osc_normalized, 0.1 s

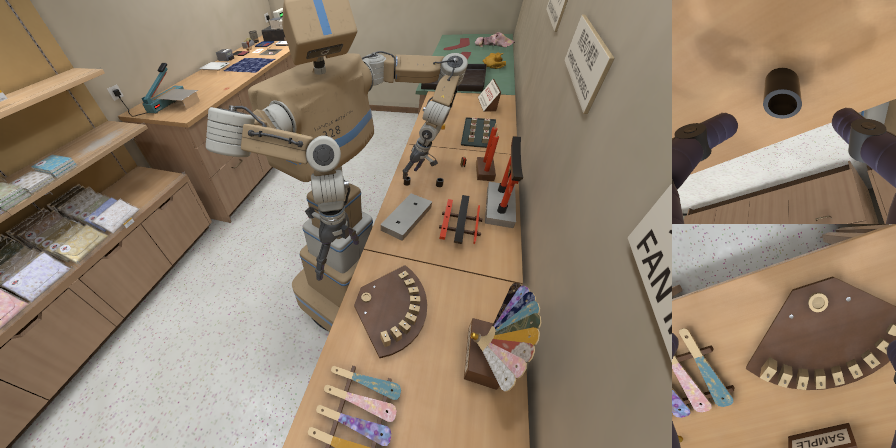R 399 -390 250, 0 0 -100, 0 100 0, 126, tips 0 -74 146, 0 74 147. L 232 263 71, -30 4 -95, -12 -99 0, 59, tips 0 38 146, 0 -37 146. Base. Camera 789 -749 885, -52 49 -70, 75 66 -10

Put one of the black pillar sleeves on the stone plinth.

[0.000, 0.000, 0.000, 0.000, 0.000, 0.000, -1.00, 0.000, 0.000, 0.000, 0.000, 0.000, 0.000, 0.001, 0.003, 0.000, 0.000, 0.000, 0.000, 0.07, 0.000, 0.000, 0.000, 0.000, 0.000, 0.000, 0.000, 0.000, 0.000]
